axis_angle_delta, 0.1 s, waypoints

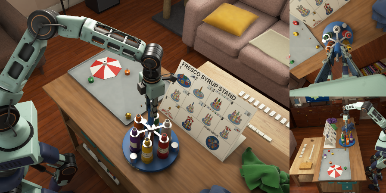R 575 -46 288, 0 0 -100, 20 -98 0, 24. Base. Camera 376 -715 1184, 16 63 -76, 97 -26 -1

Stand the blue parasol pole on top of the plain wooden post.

position: 0.0 -0.1 -0.8; rotation: -0.30 -0.11 0.95 0.9; gripper: 0.0
base: 0.0 0.0 0.0
